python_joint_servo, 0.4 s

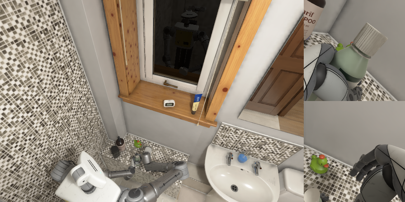R joints 60 43 -108 105 2 -52 129, 575 -70 720, 2 26 -97, 100 0 2, 52, tips 13 16 134, 25 85 136, 7 84 135, -11 85 131. L joints 17 -3 -52 49 98 48 13, 586 -25 550, 74 -58 -34, -62 -79 0, 0, tips 17 -41 130, 23 -59 132, 6 -49 130, -11 -56 129. Torso joints 711. Camera -70 -390 2241, 63 25 -74, 37 -93 1
right.servo_j([1.056, 0.743, -1.884, 1.832, 0.033, -0.909, 2.244])
right.gripper.move(0.052)
right.move_thumb(0.013, 0.016, 0.134)
right.move_index(0.025, 0.085, 0.136)
right.move_middle(0.007, 0.084, 0.135)
right.move_ring(-0.011, 0.085, 0.131)
left.servo_j([0.291, -0.048, -0.906, 0.853, 1.709, 0.841, 0.222])
left.gripper.move(0.000)
left.move_thumb(0.017, -0.041, 0.130)
left.move_index(0.023, -0.059, 0.132)
left.move_middle(0.006, -0.049, 0.130)
left.move_ring(-0.011, -0.056, 0.129)
torso.move(0.711)

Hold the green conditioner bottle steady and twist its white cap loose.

right.servo_j([1.131, 0.498, -1.907, 1.855, 0.342, -1.366, 2.287])
right.gripper.move(0.049)
right.move_thumb(0.013, 0.018, 0.134)
right.move_index(0.025, 0.084, 0.136)
right.move_middle(0.007, 0.083, 0.135)
left.servo_j([0.289, -0.046, -0.902, 0.862, 1.716, 0.839, 0.210])
left.move_thumb(0.017, -0.066, 0.120)
left.move_index(0.022, -0.048, 0.128)
left.move_middle(0.005, -0.048, 0.129)
left.move_ring(-0.011, -0.052, 0.127)
